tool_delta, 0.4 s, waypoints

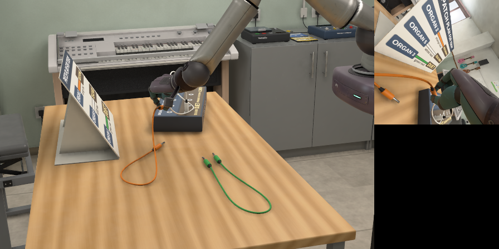R -91 485 1543, -1 82 58, -85 -31 43, 1, tips 15 36 124, 16 59 125, 7 44 63, -10 42 56, -22 41 51. Base. Camera 615, -1 34 94, 100 3 0

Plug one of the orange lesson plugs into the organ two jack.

R424557492489542537499t502517494i503482493m500501499r500501499l500500500 B500500500
